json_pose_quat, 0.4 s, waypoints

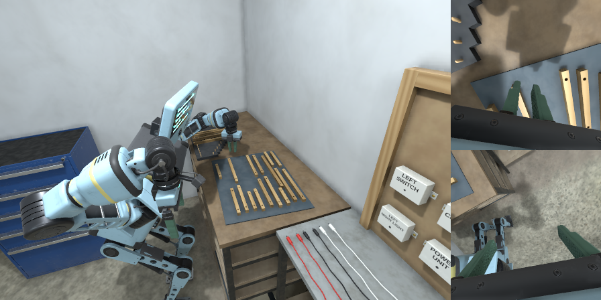R 272 -418 284, 0 0 -100, 0 -100 0, 110. L 465 297 73, 0 1 -100, 92 -39 0, 21. Base. Camera 429 -890 759, -1 87 -50, 100 -4 -8
{"right": {"position": [0.272, -0.418, 0.284], "rotation": [0.000, -1.000, 0.001, -0.001], "gripper": 0.110}, "left": {"position": [0.465, 0.297, 0.073], "rotation": [0.003, -0.833, -0.553, -0.001], "gripper": 0.021}, "base": [0.000, 0.000, 0.000]}

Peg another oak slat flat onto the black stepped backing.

{"right": {"rotation": [0.001, -1.000, 0.001, -0.001]}, "left": {"position": [0.557, 0.179, 0.064], "rotation": [-0.001, -0.676, -0.737, 0.000]}}
